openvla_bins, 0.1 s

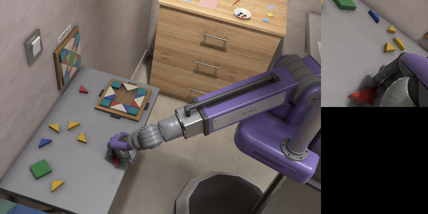R -158 187 1246, -12 67 73, -86 -44 26, 21, tips 15 31 121, 24 70 123, 6 63 121, -8 31 75, -17 31 67. Base. Camera 1071, 12 -67 -73

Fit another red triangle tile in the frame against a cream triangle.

128 128 128 128 128 128 13 128 128 128 128 126 128 128 127 128 128 128 127 128 128 127 128 128 128
